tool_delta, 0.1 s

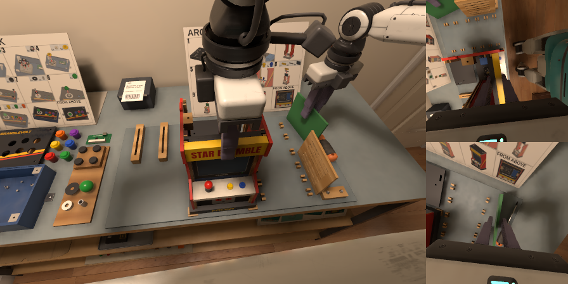R 306 434 432, 0 100 0, 95 0 32, 26. L 24 291 204, 0 100 0, 11 0 -99, 27. Base. Head -8 54. Camera 547, 0 81 59, 100 0 0

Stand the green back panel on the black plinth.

R501500500500500500474 L500500501500500500473 B500500500
